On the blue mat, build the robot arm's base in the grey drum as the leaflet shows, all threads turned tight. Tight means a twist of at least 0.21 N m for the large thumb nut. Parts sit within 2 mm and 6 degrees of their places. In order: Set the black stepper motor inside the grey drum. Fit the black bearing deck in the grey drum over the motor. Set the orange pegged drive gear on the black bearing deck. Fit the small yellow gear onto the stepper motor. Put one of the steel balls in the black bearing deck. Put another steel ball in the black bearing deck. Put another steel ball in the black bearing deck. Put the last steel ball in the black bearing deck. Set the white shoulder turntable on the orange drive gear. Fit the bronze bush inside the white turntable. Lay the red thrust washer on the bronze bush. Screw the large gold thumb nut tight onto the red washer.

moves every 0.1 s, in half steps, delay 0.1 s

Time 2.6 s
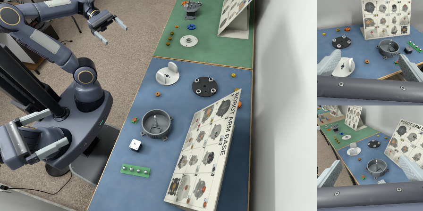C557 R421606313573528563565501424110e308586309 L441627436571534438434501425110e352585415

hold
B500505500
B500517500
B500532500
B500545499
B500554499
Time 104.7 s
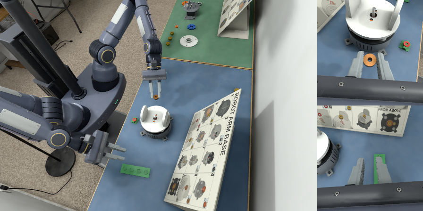C557 R453668310578562492489500401022e350579331 L481678381499565424400500501024e463615498

L496462399498510500500e554488413
L496478407500508500500
L495490424500506498500
L496498452e514488451
L498502480e504494477
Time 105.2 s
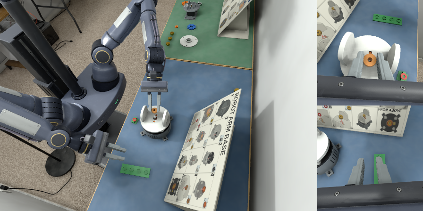C557 R453668310578562492489500401022e350579331 L480670357493564424400500510024e475611477

Le503500493
L500500502
hold
hold
L498500500500502500500
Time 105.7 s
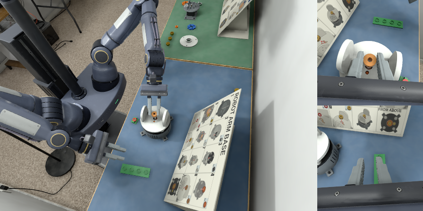C557 R453668310578562492489500401022e350579331 L480670354493564424400500510024e476610474

hold
L498500502
L498504502498500502500
L498506502
L498508500
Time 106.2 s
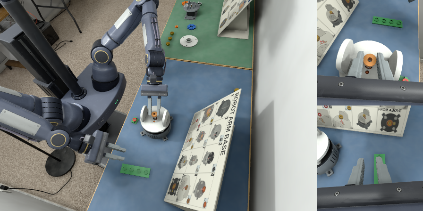C557 R453668310578562492489500401022e350579331 L480671354492564424401500510024e476611474

L498510500
L498510500
L498510502
L498508502
L498508500
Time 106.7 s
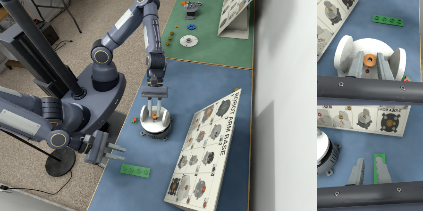C557 R453668310578562492489500401022e350579331 L480673354491564423401499510024e477613474

L498508500500500502500
L498506500499500506500
L498504502499500508500
L498504502
L498504500
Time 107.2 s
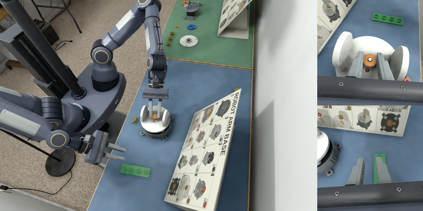C557 R453668310578562492489500401022e350579331 L480676354489563423401496510024e479615474

L498504500
L498504500501502496500
L498506500501502492500
L498506500
L498504502499498496500
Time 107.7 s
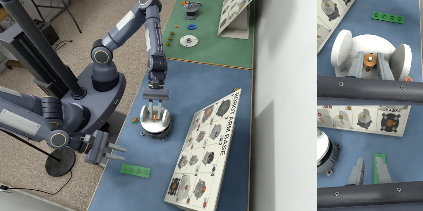C557 R453668310578562492489500401022e350579331 L480677354490564424401498511024e479615473

hold
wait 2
L498498500500500500510
hold
L498500500
hold
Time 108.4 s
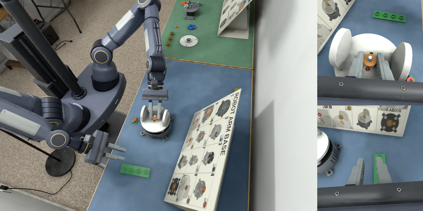C557 R453668310578562492489500401022e350579331 L480678354492564423401500511024e478614472

hold
hold
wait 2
L499492504
L499482508
L496462513500502500500
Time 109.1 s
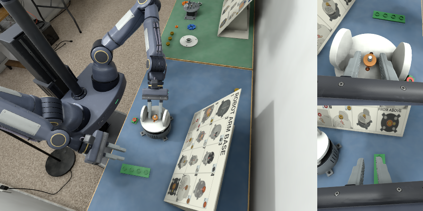C557 R453668310578562492489500401022e350579331 L480677355492564423401499510034e478614473

L493440516
L483420517500504500500
L471410519e462474529
L450424527500504500500e457474534
L431450537500506500500
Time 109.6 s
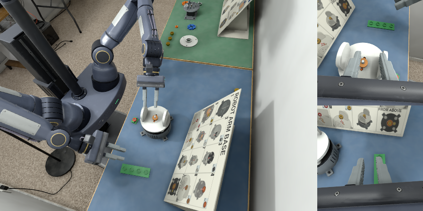C557 R453668310578562492489500401022e350579331 L476659359490564424401500513034e471608479

L420484543500506498500
L416518543500506500500
L435556532500506500500e490506522
L457586522498506500500e519520505
L472602515498506500500e534524488
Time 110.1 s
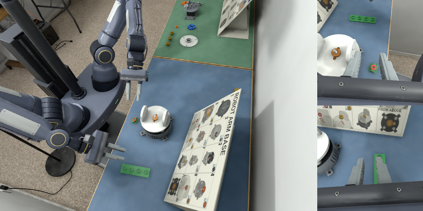C557 R453668310578562492489500401022e350580331 L457663369487564424402500518034e460603488

L480600512500506500500
L485580507
L491552506502502500500
L495526505502502500500
hold
